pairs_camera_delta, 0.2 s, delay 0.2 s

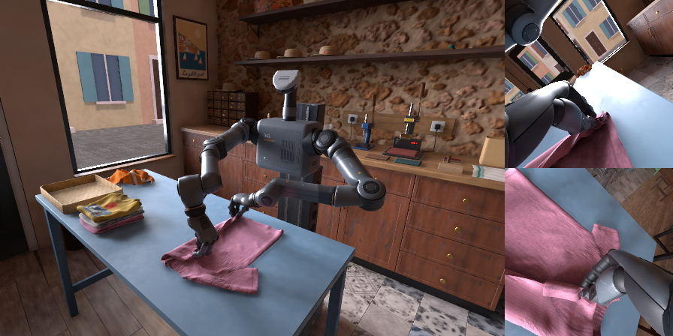R -168 269 860, -34 81 48, 75 54 -38, 0, tips 16 38 124, 24 52 125, 6 52 125, -13 48 121. L -65 198 1136, -34 80 49, 73 55 -39, 0, tips 16 -40 124, 24 -54 126, 6 -52 127, -13 -48 121. Base. Camera 562, 2 -95 -30

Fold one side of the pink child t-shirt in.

R: position x=+2 y=+8 z=+0 rotation rx=-0.2 ry=-0.1 rz=+0.1 thumb thumb_x=+6 thumb_y=+36 thumb_z=-18 index index_x=-2 index_y=-22 index_z=-11 middle middle_x=+0 middle_y=-12 middle_z=-6 ring ring_x=+0 ring_y=+0 ring_z=+0 | L: position x=+1 y=+3 z=+0 rotation rx=+0.3 ry=-0.1 rz=+0.3 thumb thumb_x=+6 thumb_y=-38 thumb_z=-19 index index_x=-2 index_y=+23 index_z=-11 middle middle_x=+0 middle_y=+15 middle_z=-8 ring ring_x=-1 ring_y=-1 ring_z=+0 | base forward=+0 left=+0 turn_left=+0.0
